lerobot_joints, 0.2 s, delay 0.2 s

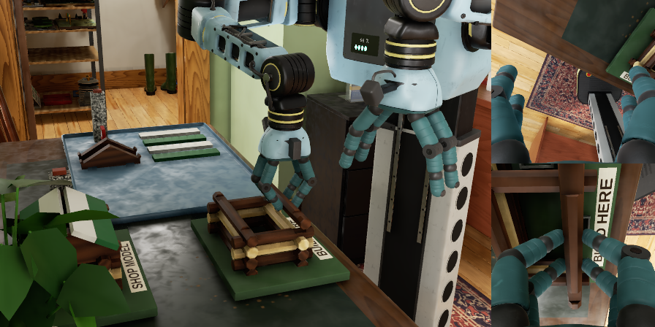R joints 89 16 -102 97 87 -78 -72, 418 3 101, -1 -1 -100, -89 46 0, 14, tips 19 -15 130, 19 15 131, -19 16 130, -19 -14 130. L joints 101 52 -91 92 -83 97 -50, 508 265 254, 0 0 -100, 0 -100 0, 112, tips 19 66 131, 19 -66 131, -19 -66 131, -19 66 131. Torso joints 695. Base. Camera 1165 617 527, -68 -64 -35, -69 72 1
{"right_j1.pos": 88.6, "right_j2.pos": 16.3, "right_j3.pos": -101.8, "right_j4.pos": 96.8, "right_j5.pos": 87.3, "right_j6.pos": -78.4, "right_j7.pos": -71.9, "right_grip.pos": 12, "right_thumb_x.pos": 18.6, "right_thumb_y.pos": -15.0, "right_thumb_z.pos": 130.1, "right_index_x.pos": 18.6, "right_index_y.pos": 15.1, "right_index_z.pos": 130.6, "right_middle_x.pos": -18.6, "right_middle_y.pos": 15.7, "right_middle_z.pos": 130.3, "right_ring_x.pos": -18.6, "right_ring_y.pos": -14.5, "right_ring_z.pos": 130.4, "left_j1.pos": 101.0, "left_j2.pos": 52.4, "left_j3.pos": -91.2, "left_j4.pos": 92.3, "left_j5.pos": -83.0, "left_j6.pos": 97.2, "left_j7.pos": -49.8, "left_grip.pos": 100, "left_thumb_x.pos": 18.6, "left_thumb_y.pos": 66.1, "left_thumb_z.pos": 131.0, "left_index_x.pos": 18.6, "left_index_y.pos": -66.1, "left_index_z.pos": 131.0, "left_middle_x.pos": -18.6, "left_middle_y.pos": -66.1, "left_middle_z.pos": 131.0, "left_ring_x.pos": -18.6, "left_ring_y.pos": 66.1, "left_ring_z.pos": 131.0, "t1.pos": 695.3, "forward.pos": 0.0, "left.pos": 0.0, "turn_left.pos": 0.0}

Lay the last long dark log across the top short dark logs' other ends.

{"right_j1.pos": 88.3, "right_j2.pos": 15.7, "right_j3.pos": -101.8, "right_j4.pos": 96.0, "right_j5.pos": 87.0, "right_j6.pos": -78.1, "right_j7.pos": -72.3, "right_grip.pos": 0, "right_thumb_x.pos": 18.6, "right_thumb_y.pos": -3.8, "right_thumb_z.pos": 125.5, "right_index_x.pos": 18.6, "right_index_y.pos": -3.9, "right_index_z.pos": 122.6, "right_middle_x.pos": -18.6, "right_middle_y.pos": -3.3, "right_middle_z.pos": 122.3, "right_ring_x.pos": -18.6, "right_ring_y.pos": 4.4, "right_ring_z.pos": 121.5, "left_j1.pos": 100.9, "left_j2.pos": 52.4, "left_j3.pos": -91.2, "left_j4.pos": 92.2, "left_j5.pos": -83.0, "left_j6.pos": 97.2, "left_j7.pos": -49.8, "left_grip.pos": 100, "left_thumb_x.pos": 18.6, "left_thumb_y.pos": 66.1, "left_thumb_z.pos": 131.0, "left_index_x.pos": 18.6, "left_index_y.pos": -66.1, "left_index_z.pos": 131.0, "left_middle_x.pos": -18.6, "left_middle_y.pos": -66.1, "left_middle_z.pos": 131.0, "left_ring_x.pos": -18.6, "left_ring_y.pos": 66.1, "left_ring_z.pos": 131.0, "t1.pos": 695.3, "forward.pos": 0.0, "left.pos": 0.0, "turn_left.pos": 0.0}
